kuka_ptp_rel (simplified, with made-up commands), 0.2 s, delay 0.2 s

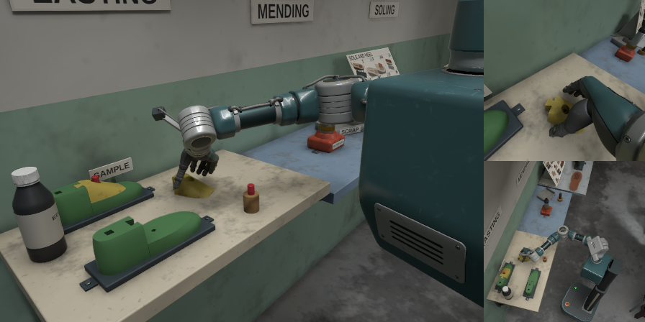R joints 84 1 -93 76 41 -91 138, 643 133 43, 35 27 -90, 62 -79 0, 86, tips 15 -5 125, 21 95 127, 4 99 126, -13 100 122, -27 99 105. Torso joints 704. Base. Camera -136 427 413, 80 -47 -38, -53 -85 -4

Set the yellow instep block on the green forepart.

PTP_REL {A1 -0.31, A2 -0.12, A3 -0.21, A4 -0.16, A5 -0.23, A6 0.19, A7 0.20}
GRIP(88.1)
SET_thumb({thumb_x 0.0, thumb_y -5.4, thumb_z -1.0})
SET_index({index_x -0.2, index_y -1.0, index_z 0.8})
SET_little({little_x 0.0, little_y -2.6, little_z 1.3})
